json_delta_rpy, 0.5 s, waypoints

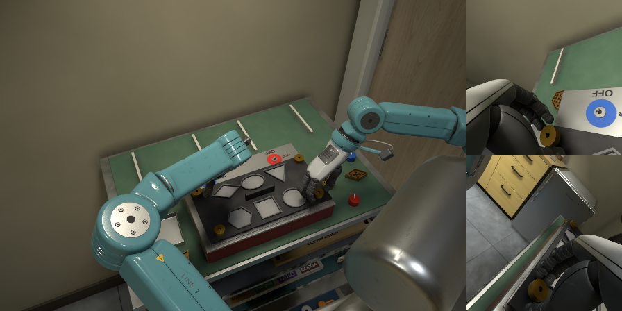R 469 -76 937, 1 0 -100, -10 99 0, 34, tips 15 22 124, 24 71 125, 6 71 125. L 590 203 937, 0 0 -100, -67 -74 0, 34, tips 15 -22 124, 24 -71 125, 7 -71 126. Base. Camera 14 309 1683, 64 -23 -73, -37 -93 -3

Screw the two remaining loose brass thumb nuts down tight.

{"right": {"position": {"x": -1.6, "y": 1.1, "z": 0.2}, "rotation": {"roll": 0.2, "pitch": -0.2, "yaw": 22.6}, "thumb": {"thumb_x": 0.1, "thumb_y": -0.3, "thumb_z": 0.0}, "index": {"index_x": 0.2, "index_y": 0.2, "index_z": 0.0}, "middle": {"middle_x": 0.5, "middle_y": 0.2, "middle_z": 0.0}}, "left": {"position": {"x": -0.6, "y": -0.5, "z": 0.8}, "rotation": {"roll": 0.1, "pitch": -0.3, "yaw": 22.2}, "thumb": {"thumb_x": 0.1, "thumb_y": 0.1, "thumb_z": 0.0}, "index": {"index_x": 0.0, "index_y": 0.2, "index_z": 0.0}, "middle": {"middle_x": 0.0, "middle_y": -0.1, "middle_z": 0.0}}, "base": {"forward": -0.1, "left": 0.0, "turn_left": 0.0}}
